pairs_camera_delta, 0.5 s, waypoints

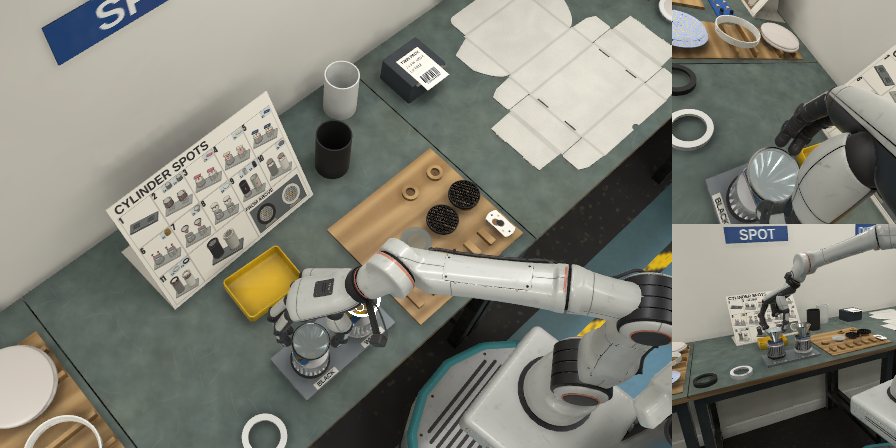R -48 221 1469, -6 57 82, -99 -13 2, 73, tips 21 20 177, 34 114 178, 9 114 178, -14 59 80, -31 60 72. Base. Camera 1566, 4 -45 -89

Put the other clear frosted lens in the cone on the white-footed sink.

position x=+0 y=-5 z=-9 grip=+4 thumb thumb_x=+0 thumb_y=-2 thumb_z=+0 index index_x=+0 index_y=+1 index_z=+0 middle middle_x=+0 middle_y=+2 middle_z=+0 ring ring_x=+0 ring_y=-2 ring_z=+11 little little_x=+1 little_y=-4 little_z=+8
